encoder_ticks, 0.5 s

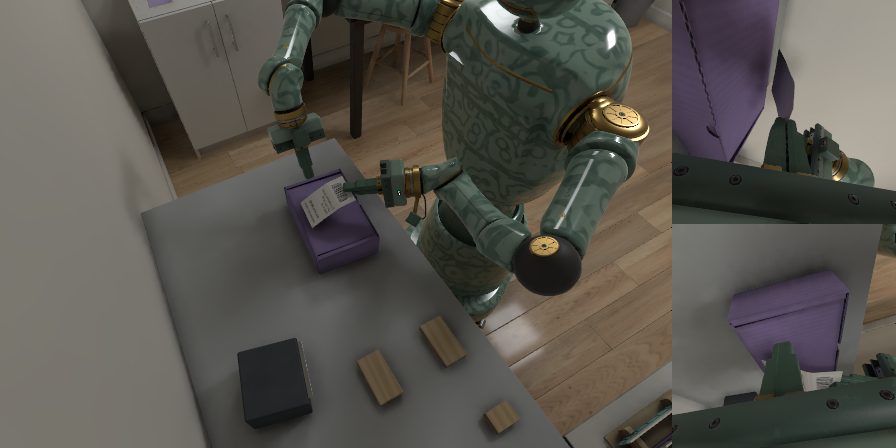R joints 118 31 -107 86 -80 75 121, 568 -80 114, -1 42 -91, -100 8 4, 0. L joints 102 32 -114 134 12 -86 44, 512 14 123, 86 -49 -17, 18 -2 98, 0. Torso joints 239. Base. Camera 780 513 799, -24 -52 -82, -89 46 -3
3389,2397,833,3026,1137,2901,3427,0,3208,2417,746,3571,2185,1069,2554,0,239,0,0,2048

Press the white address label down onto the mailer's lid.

3390,2400,834,3030,1137,2899,3429,0,3203,2410,750,3570,2188,1061,2554,0,239,0,0,2048
